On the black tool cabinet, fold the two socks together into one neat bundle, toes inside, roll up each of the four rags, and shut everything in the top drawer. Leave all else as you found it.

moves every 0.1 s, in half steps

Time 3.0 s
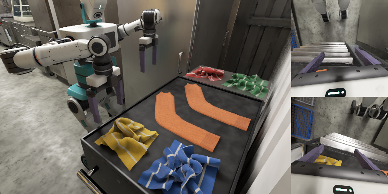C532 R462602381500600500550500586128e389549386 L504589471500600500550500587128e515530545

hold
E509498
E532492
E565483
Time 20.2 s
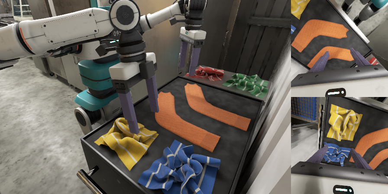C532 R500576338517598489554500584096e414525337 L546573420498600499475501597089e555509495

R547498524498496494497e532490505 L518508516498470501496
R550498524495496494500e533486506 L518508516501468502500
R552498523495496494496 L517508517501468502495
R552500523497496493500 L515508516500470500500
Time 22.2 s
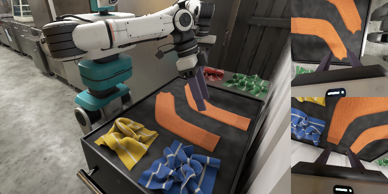C532 R551578362540590481543500590061e451524350 L559581434498600496410500544056e557512511

R597520540494496487500 L517518517497476500500
R597526540493496485494 L514520517497476500496
R594528537493494485500 L513524516498474501500
R590530532493494485495 L512526511498474501497e500504513
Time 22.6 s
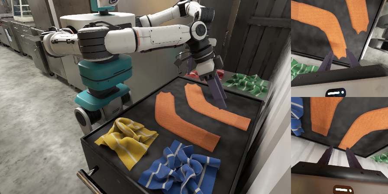C532 R572584371549585479540500592050e466528361 L562586437498600494403500526049e558515516

R583534523493494485500 L510530510498476501500
R571540518494494487500 L506532508500478500500
R559548509496496488500 L504546505500482500500
R545556502 L501554502499488498500
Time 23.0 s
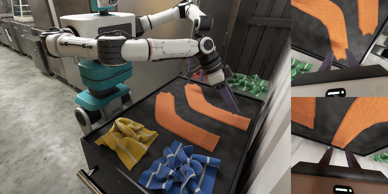C532 R586594374556580478537500593050e475535371 L564595439499600493401500511049e558517517

R532558498499498496500 L500558500
R520552496499500498497 L500552500
R507532497499500498500 L500530500
L500510500
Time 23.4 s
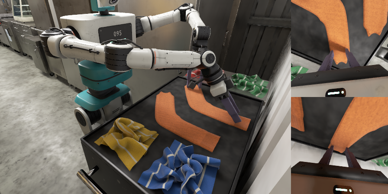C532 R590602374557579477536500593047e478542375 L564604439500600493400500510049e560521517

R499500498
hold
hold
L500498500
hold
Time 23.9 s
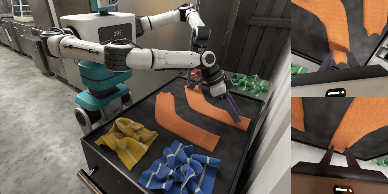C532 R590602374557579477536500593047e478542375 L564604439500600493400500510049e560521517

hold
hold
L500502500
L500504500
L500506500
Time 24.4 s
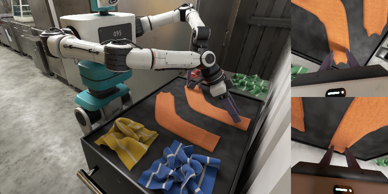C532 R590602374557579477536500593047e478542375 L564604439500600493400500510049e560521517

L500508500
L500508500
L500508500
L500508500500500500497
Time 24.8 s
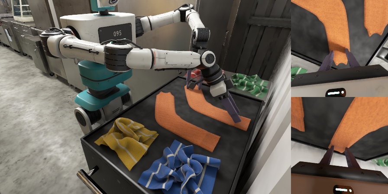C532 R590602374557579477536500593047e478542375 L564606439500600493400500510049e560522517

L500506500500500500496
L500506500500500500508
L500510500
L500500500
hold
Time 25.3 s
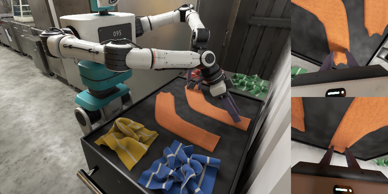C532 R590602374557579477536500593047e478542375 L564606439500600493400500510047e560522516

hold
hold
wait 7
R500504500
R500510500
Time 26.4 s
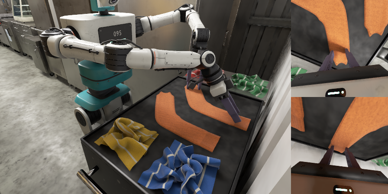C532 R590603374557579477536500593047e478542375 L564606439500600493400500510047e560522516

R500512500
R500510500
R500506500
hold
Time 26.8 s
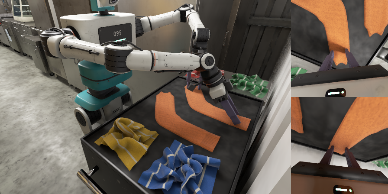C532 R590605374557579477536500593047e478543375 L564606439500600493400500510047e560522516

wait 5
R500504500 L500502500
L500504500
R500502500
L500504500
L500506500
hold
R502504499500500500494 L500504500500500500494
hold
R500502500 L500506500500500500494
hold
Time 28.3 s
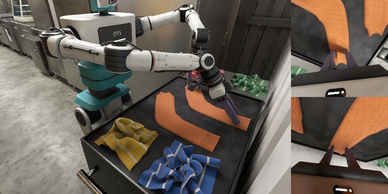C532 R590605374558578477536500593041e478543375 L563606439500600493400500510041e560522516

hold
R502504499
hold
hold
R500502500
hold
R502504499
L502504499
hold
hold
hold
L500506500
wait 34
R502502499500500500493 L502506499500500500493
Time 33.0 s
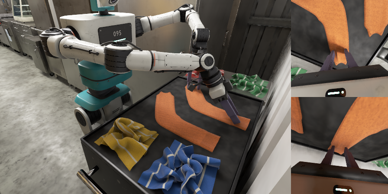C532 R590605374558578477536500593041e478543375 L563606439500600493400501510041e560522516

hold
hold
hold
hold
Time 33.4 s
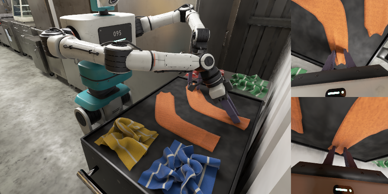C532 R590605374558578477536500593034e478543375 L563606439500600493400500510034e560522516

R502504499 L501506502
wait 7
R500502500
R500504500
R502504499 L501504502
hold
hold
L500506500
hold
hold
hold
R502504499501500502493 L501506502501500502493
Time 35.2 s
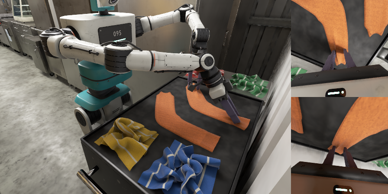C532 R590605374558578477536500593034e478543375 L563606439500600493400501510034e560522516

hold
hold
R501504502498500501504
hold
